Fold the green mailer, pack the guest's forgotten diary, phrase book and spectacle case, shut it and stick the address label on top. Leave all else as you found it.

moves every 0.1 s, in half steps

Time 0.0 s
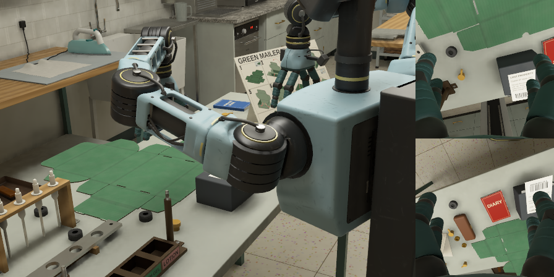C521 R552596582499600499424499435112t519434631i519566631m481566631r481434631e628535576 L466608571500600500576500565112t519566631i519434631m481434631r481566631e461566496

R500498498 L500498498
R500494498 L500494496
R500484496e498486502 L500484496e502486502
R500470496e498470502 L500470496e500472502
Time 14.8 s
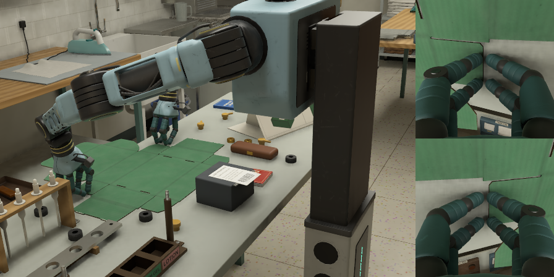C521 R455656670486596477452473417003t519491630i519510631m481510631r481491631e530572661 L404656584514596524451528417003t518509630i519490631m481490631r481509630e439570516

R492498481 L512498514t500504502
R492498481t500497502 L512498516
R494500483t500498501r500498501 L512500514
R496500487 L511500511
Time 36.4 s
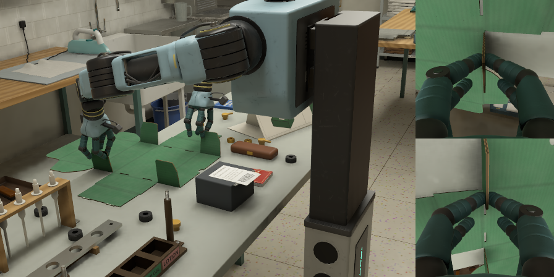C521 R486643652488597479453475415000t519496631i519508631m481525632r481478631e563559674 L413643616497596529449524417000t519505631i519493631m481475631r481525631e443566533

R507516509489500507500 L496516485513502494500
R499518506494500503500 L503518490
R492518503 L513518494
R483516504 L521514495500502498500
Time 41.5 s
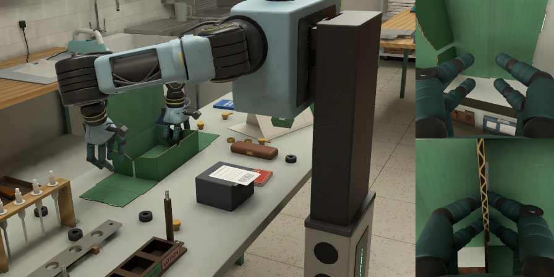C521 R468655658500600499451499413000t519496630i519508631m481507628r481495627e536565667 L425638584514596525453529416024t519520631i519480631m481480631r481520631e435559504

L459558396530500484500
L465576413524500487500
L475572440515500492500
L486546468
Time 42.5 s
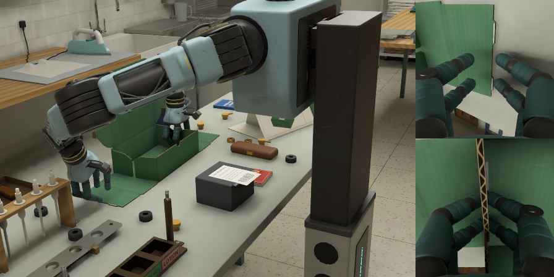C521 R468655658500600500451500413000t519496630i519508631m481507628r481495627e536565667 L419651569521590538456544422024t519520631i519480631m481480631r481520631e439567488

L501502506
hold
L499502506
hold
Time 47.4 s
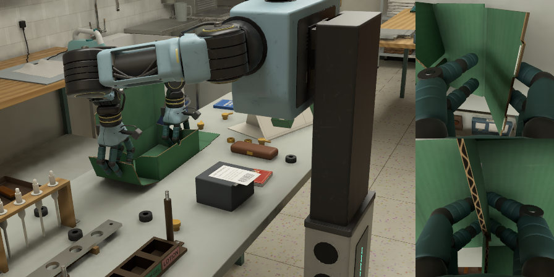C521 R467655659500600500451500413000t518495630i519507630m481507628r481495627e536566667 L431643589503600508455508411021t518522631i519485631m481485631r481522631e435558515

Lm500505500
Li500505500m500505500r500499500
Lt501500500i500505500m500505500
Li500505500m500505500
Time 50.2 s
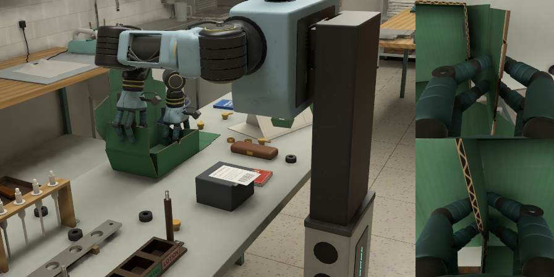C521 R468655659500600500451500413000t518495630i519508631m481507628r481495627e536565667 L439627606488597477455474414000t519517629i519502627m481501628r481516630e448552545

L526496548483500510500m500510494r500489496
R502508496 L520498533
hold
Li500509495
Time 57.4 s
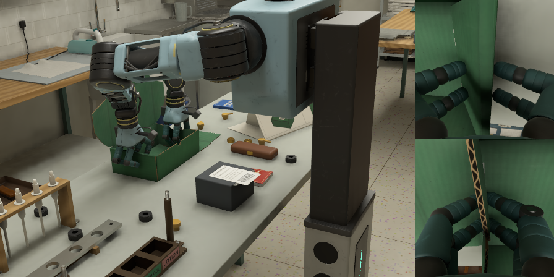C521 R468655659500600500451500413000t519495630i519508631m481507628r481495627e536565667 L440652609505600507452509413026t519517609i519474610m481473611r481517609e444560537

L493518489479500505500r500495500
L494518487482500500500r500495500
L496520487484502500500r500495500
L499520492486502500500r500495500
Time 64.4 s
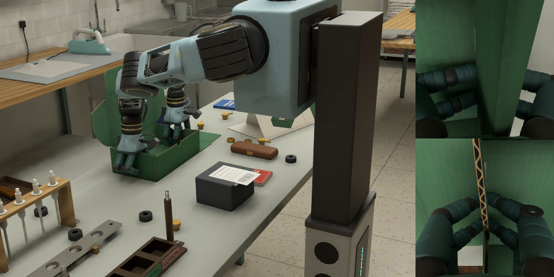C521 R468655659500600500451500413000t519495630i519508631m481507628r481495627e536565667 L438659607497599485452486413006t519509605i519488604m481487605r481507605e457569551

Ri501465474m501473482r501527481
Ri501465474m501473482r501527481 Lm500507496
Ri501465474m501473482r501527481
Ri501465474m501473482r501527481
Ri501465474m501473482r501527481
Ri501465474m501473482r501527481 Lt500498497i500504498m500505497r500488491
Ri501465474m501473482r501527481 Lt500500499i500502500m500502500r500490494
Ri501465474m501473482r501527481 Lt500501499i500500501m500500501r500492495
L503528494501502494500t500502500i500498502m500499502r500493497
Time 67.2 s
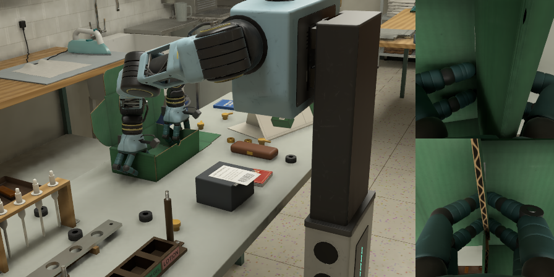C521 R468655659500600499451499413000t518495630i519508631m481507628r481495627e536565667 L437660608496599484452484414014t519513606i519483607m481482608r481509606e458569552

R503510492 L508530487504500486500
hold
hold
L503528488
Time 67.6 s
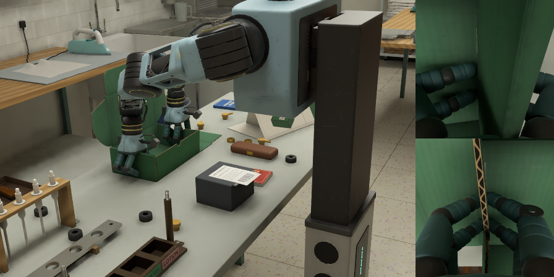C521 R468655658500600499451499413000t518495630i519508631m481507628r481495627e536565667 L438660608497599484451485414014t519513606i519483607m481482608r481510607e458570552

hold
L503528490503500490500
hold
hold
L501526490507500489500t500499499i500502498m500501499r500492496
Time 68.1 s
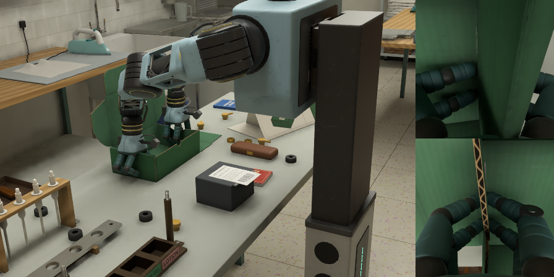C521 R468655658500600499451499413000t518495630i519508631m481507628r481495627e536565667 L438660607497599484451485414014t519513606i519483607m481482608r481510607e458570552

L501526490510498487500t500496497i500508495m500508496r500487492
L501526490510498485500t500493495i500511492m500511493r500484488
Li500509494
Li500505497m500505497
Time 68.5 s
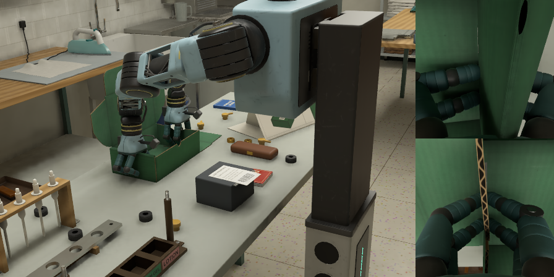C521 R468655658500600499451499413000t518495630i519508631m481507628r481495627e536565667 L438660607498599486451487414006t519511606i519489603m481489604r481510607e456569550

Li500503498
hold
L503528492
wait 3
L503518494510498487500t500498498i500502499m500502499r500491495
L503510494t500499500i500499500m500499500r500499500
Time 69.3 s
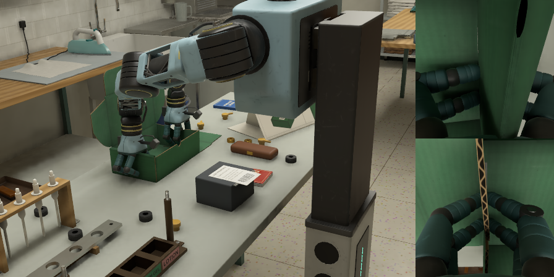C521 R468655658500600499451499413000t518495630i519508631m481507628r481495627e536566667 L438660607498599487451488414006t519512606i519489603m481489605r481511607e456569550

L502504496510498485500t500502500i500498500m500498500r500502500
L503500494510498487500t500502500i500498500m500497500r500502500
L501498494i500498500m500498500r500501499
R500508498502500500500 L499496494i500500499m500499500
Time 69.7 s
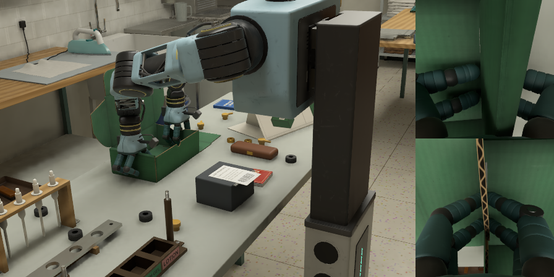C521 R468655658500600499451499413000t518495630i519508631m481507628r481495627e536565667 L439659607502599489450491414011t519515607i519487604m481486605r481514608e454568548

Li500501500
Lt500499499i500501500m500501500
Lr500498498
Lt500500499
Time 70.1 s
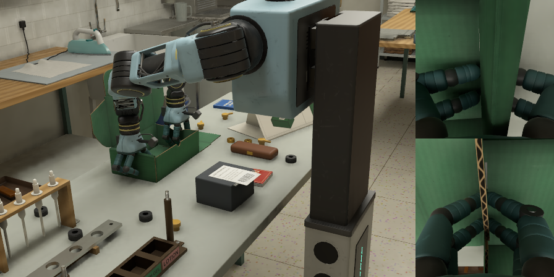C521 R468655658500600500451500413000t518495630i519508631m481507628r481495627e536565667 L439659607503599490450493413010t519514606i519488603m481487605r481514607e453567547

Lr500498498
L499502496
L499506496r500497499
L499510496r500497498
L499516496
L499522494
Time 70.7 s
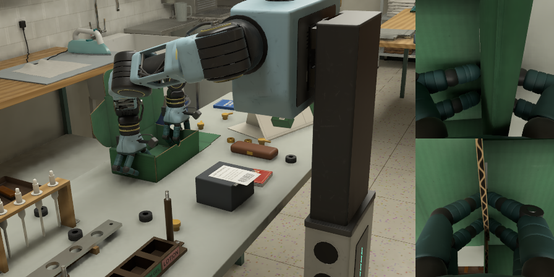C521 R468655658500600500451500413000t518495630i519508631m481507628r481495627e536565667 L439659607503599490451493413011t519515606i519488603m481487605r481513607e453568547

L499524494
L499526494t500499499r500497499
L499528494
L499530492
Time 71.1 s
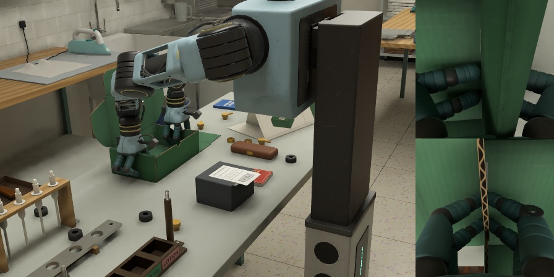C521 R468655658500600500451500413000t518495630i519508631m481507628r481495627e536565667 L439660607501600490451492413011t519515606i519488603m481487605r481514606e454568548

Lt500498499
L499528492r500496500
hold
Lt500498498r500495500
hold
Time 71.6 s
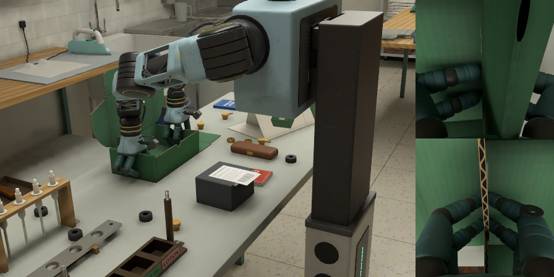C521 R468655658500600500451500413000t518495630i519508631m481507628r481495627e536565667 L438660607500599490450491414011t519515606i519488603m481487605r481514607e455569549

hold
L501516492t500500498i500498500m500498500r500497499
L501508492505498491500
L499500492
L499494494507498491500
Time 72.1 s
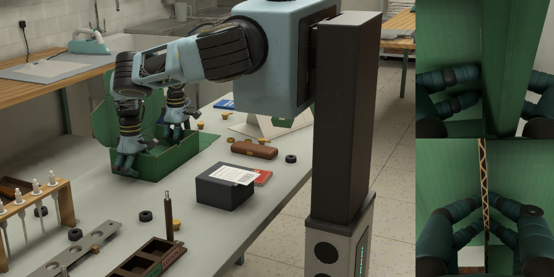C521 R468655658500600499451499413000t518495630i519508631m481507628r481495627e536565667 L439660607502599490450492413014t519516607i519486603m481485605r481515608e453568548

L499492494507498491500t500499498
Lt500500499
L499496496r500497497
hold
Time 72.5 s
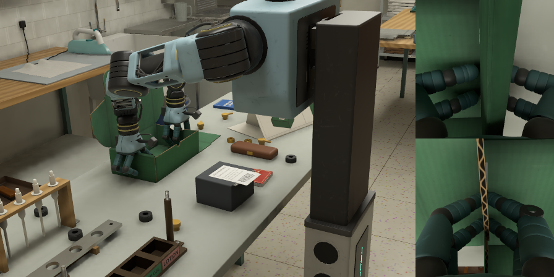C521 R468655658500600500451500413000t518495630i519508631m481507628r481495627e536565667 L439659607505600492451495413015t519517607i519486603m481485605r481513607e452567546

hold
L500500498r500499498
L500500498502500498500
Lr500500498
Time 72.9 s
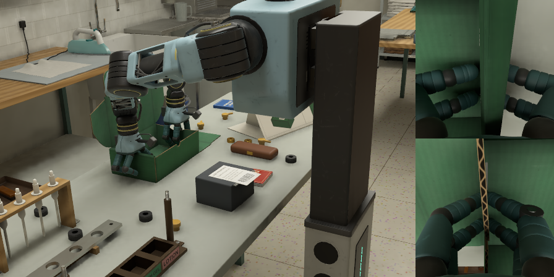C521 R468655658500600500451500413000t518495630i519508631m481507628r481495627e536565667 L438659607505600493451496413015t519517607i519486603m481485605r481513606e451567545

hold
Rt500523486i501465473m501473482r501527480 Lr500500499
hold
L500502496r500501500
L501502494
Lr500501501
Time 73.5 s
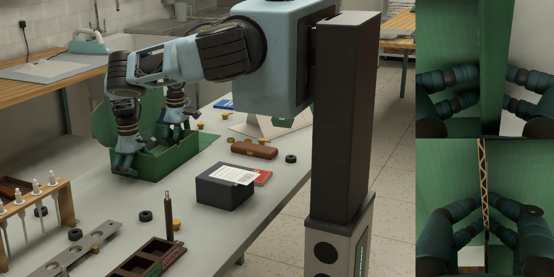C521 R468655658500600500451500413000t519495630i519508630m481507628r481495627e536565667 L439659607505600493451497413015t519517607i519486603m481485605r481514605e451567545

Lt500501500i500498502m500498501r500504502
Lt500501501i500497504m500497503r500504503
Lt500502501i500496504m500496503r500504502
Lt500502502i500496504m500497503r500503502
L500504498
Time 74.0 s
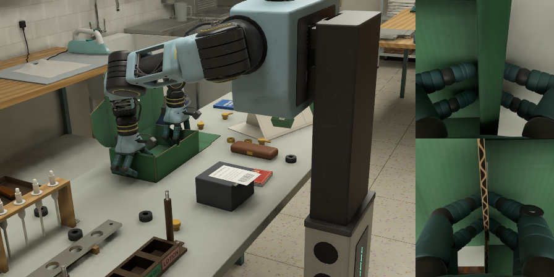C521 R468655658500600500451500413000t519495630i519508630m481507628r481495627e536565667 L439659606505600493451497413020t519519608i519483607m481482608r481518608e451567545

L500510496
L500514496m500499501
L499516496
L499518496
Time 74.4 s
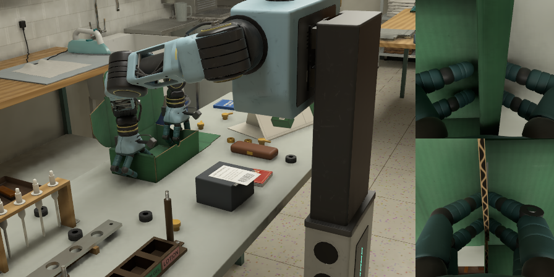C521 R468655658500600500451500413000t519495630i519508630m481507628r481495627e536565667 L438659607505600494451497413022t519519609i519481609m481481609r481519609e451567545

L501522494
L501524494
L501526492
L501526492
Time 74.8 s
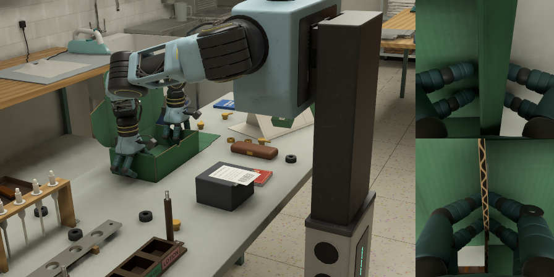C521 R468655658500600500451500413000t519495630i519508630m481507628r481495627e536565667 L438659607504600495451497413022t519519609i519481609m481481609r481519609e451567545

hold
hold
hold
Lt500495500i500505500m500505500r500495500
hold
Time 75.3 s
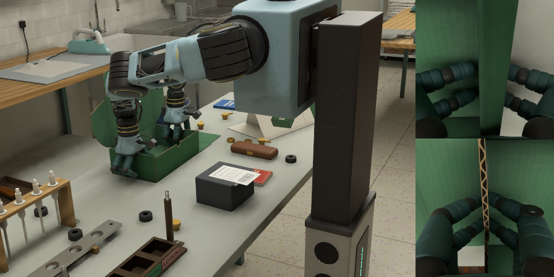C521 R468655658500600500451500413000t519495630i519508630m481507628r481495627e536566667 L438659607503600495451497413018t519517609i519483609m481482609r481518609e451567545

Lt500495500m500505500
Lt500495500i500505500m500505500r500495500
Lt500495500i500505500m500505500r500495500
Lt500495500m500505500r500495500
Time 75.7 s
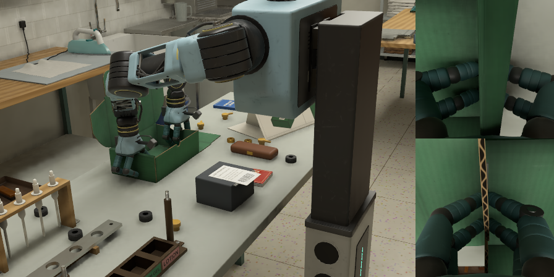C521 R468655658500600500451500413000t519495630i519508630m481507628r481495627e536566667 L438659607503600495451497413007t519511609i519488609m481488610r481512609e451567545

Lt500501500i500499500m500501500r500498500
Lt500496496i500506495m500506495r500494495
Lt500492493i500513490m500513489r500488490
Lt500488490i500518485m500517484r500483485
Lt500489491i500516486m500516486r500484486
hold
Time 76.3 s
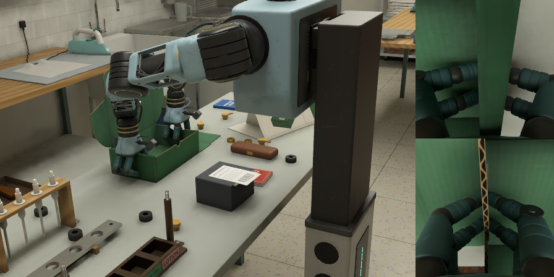C521 R468655658500600500451500413000t519495630i519508630m481507628r481495627e536566667 L438660607503600495451497413003t519510607i519491608m481491608r481510608e451567545

Li500514487
L503524492
L503526492
hold
L503528492
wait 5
R500506500t500512494i501480489m501485492r501515492 L501518494
R500500500t501500500i500501500m500501500r500501500 L500508496
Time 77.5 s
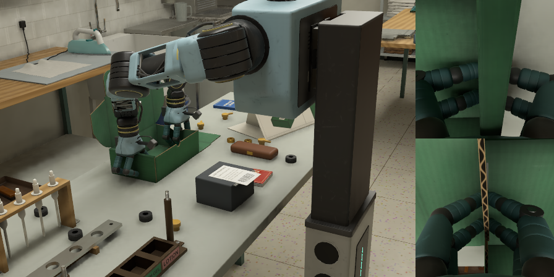C521 R468655658500600500451500413000t519495630i519508631m481508628r481495627e536566667 L438660607503600495451497413003t519510607i519491608m481491608r481510608e451567545

R502480502500500500500t500498500i500502500m500502500r500498500 L500504496
R501458504498498502500t500496500i500504500m500504500r500496500 L500500498
R503430506496498503500t500487500i500510500m500511501r500488501 L500500498
R503412506t500485500i500511500m500514502r500485502
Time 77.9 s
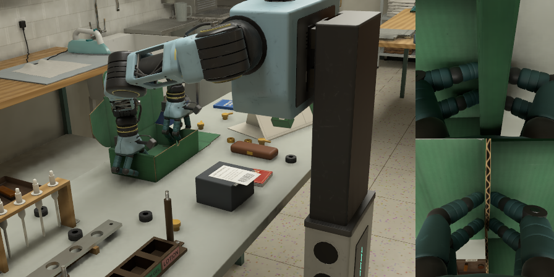C521 R468649659499600499452498412006t519490630i519513631m481512628r481490628e539563669 L438659607504600494451497413003t519510607i519491608m481491608r481510608e451567545

R505414507496500501500t500490501i500508500m500509503r500489503
R501424504496500501500t500496500i500503500m500502502r500496502 L501502494
R500448502496500501500r500499501 L500502486
R500470500r500500501 L495502477
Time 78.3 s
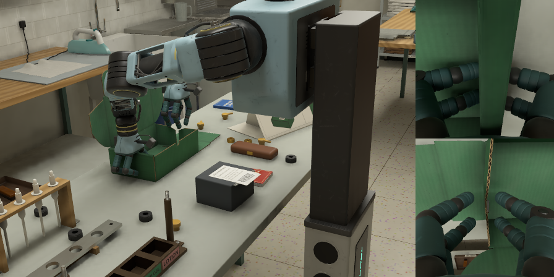C521 R468636660497600496452495412024t519480631i519520631m481520631r481480630e543558671 L438659607504600494451497413003t519510607i519491608m481491608r481510608e451567545

R502488496496500501500 L489502460
R505500489491500505500 L483504445
R513512473476502511500e528508505 L479504429
R519526458463502520500m500501500e549518508 L474504418
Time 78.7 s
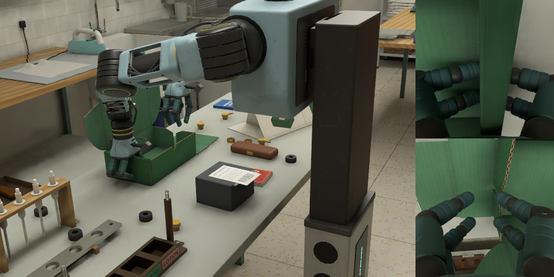C521 R469635659494599490452489413024t519480631i519520631m481519631r481480631e546558672 L435659599504600494451497413003t519510607i519491608m481490608r481510608e445564538

R522544450454504527500e554528507 L471504412499502496500
R522558450454504527500 L469504407
R520566466465504520500 L469504407
R514566484480502512500 L469506407499500496500
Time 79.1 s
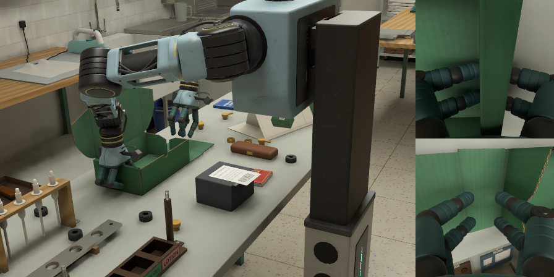C521 R473644650480592466454461421024t519480631i519520631m481520631r481480631e554563672 L430659585504600494449497414003t519510607i519491608m481490608r481510608e439561526

R508552497 L469506407
R504534500498500502500 L469506409499500496500
R502516500 L474506418
L478508431499500496500
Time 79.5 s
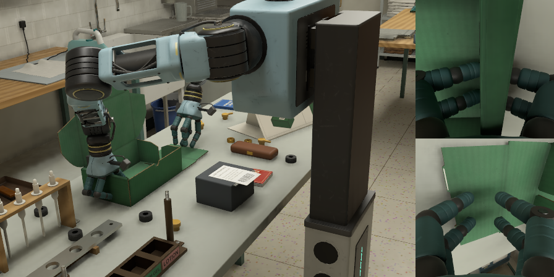C521 R473651650478590462455456422024t519480631i519520631m481520631r481480631e554567671 L424659571504600494449497414003t519510607i519491608m481490608r481510608e435558514

L484512448i500515487m500515486
L490516465
L497516477497500496500
hold
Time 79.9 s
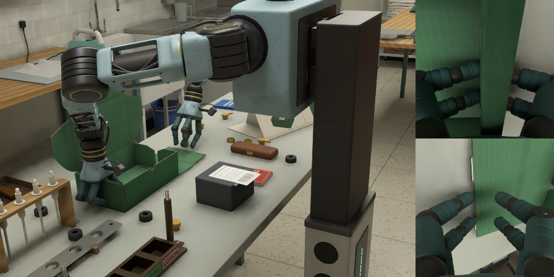C521 R474651651478590462455456422024t519480631i519520631m481520631r481480631e554567671 L422659565503600495448497414003t519510607i519491608m481490608r481509608e435558509

R499500496500500500500
hold
hold
hold
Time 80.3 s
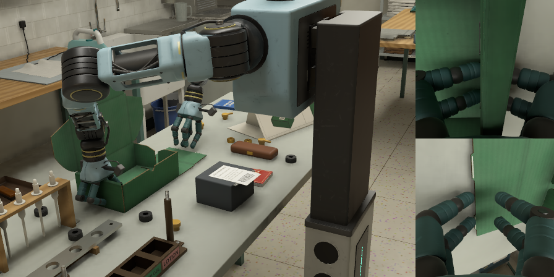C521 R474651650478590462455456422024t519480631i519520631m481520631r481480631e554567671 L422660565503600494448497415003t519510607i519491608m481490608r481509608e435558509

hold
R496500498
hold
hold
